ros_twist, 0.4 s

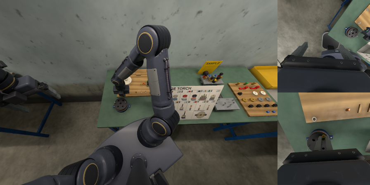R 404 -120 107, 0 0 -100, -49 -87 0, 11. L 384 226 409, 0 0 -100, 0 -100 0, 110. Base. Head -32 59. Camera 30 -35 765, 44 -27 -86, -52 -85 0

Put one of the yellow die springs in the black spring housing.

right_twist: {linear: {x: -0.028, y: 0.038, z: -0.018}, angular: {x: 0.00, y: 0.00, z: 0.00}}
right_gripper: {position: 0.000}
left_twist: {linear: {x: 0.001, y: 0.002, z: -0.001}, angular: {x: 0.00, y: 0.00, z: 0.00}}
left_gripper: {position: 0.110}
cmd_vel: {linear: {x: 0.000, y: 0.000}, angular: {z: 0.000}}
head: {pan: 0.00, tilt: 0.00}
